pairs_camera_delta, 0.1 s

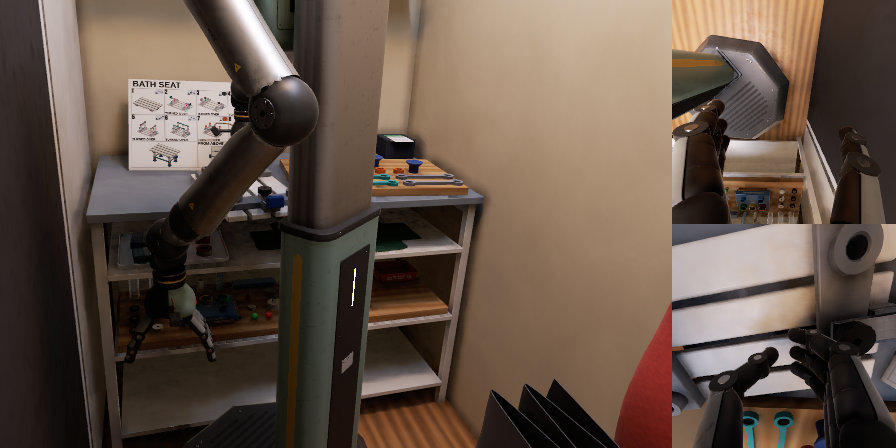R -268 -159 1632, -5 93 36, -37 -35 86, 12, tips 0 -15 145, 23 14 146, 0 14 147, -23 13 147. L -318 247 1077, -7 94 33, -95 3 -30, 126, tips 0 76 145, 23 -74 147, 0 -74 147, -23 -74 147. Base. Camera 1301, 6 -93 -35

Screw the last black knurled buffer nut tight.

R: position x=+0 y=+0 z=+0 rotation rx=-0.2 ry=+0.6 rz=+0.3 grip=+1 thumb thumb_x=+0 thumb_y=+0 thumb_z=+0 index index_x=+0 index_y=+0 index_z=+0 middle middle_x=+0 middle_y=+0 middle_z=+0 ring ring_x=+0 ring_y=+0 ring_z=+0 | L: position x=+0 y=+0 z=+0 rotation rx=+0.0 ry=+0.0 rz=-0.1 | base forward=+0 left=+0 turn_left=+0.0
